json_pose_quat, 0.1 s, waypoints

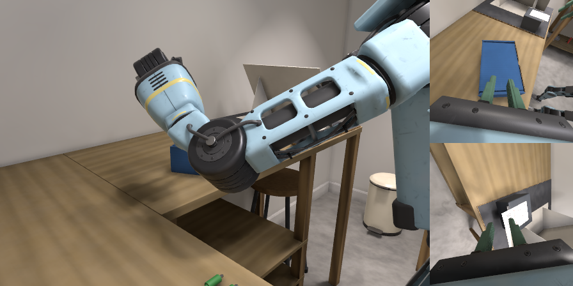R 432 -246 135, 60 -3 -80, 80 -4 60, 32. L 560 236 169, 25 -69 -68, -96 -27 -8, 24. Base. Camera -90 794 359, 67 -68 -30, -71 -70 0
{"right": {"position": [0.432, -0.246, 0.135], "rotation": [0.231, 0.688, 0.652, 0.220], "gripper": 0.032}, "left": {"position": [0.560, 0.236, 0.169], "rotation": [0.215, 0.720, -0.566, 0.340], "gripper": 0.024}, "base": [0.000, 0.000, 0.000]}

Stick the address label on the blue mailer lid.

{"right": {"position": [0.435, -0.284, 0.108], "rotation": [0.264, 0.675, 0.643, 0.248]}, "left": {"position": [0.576, 0.252, 0.144], "rotation": [0.244, 0.674, -0.646, 0.262]}, "base": [0.000, 0.000, -0.001]}
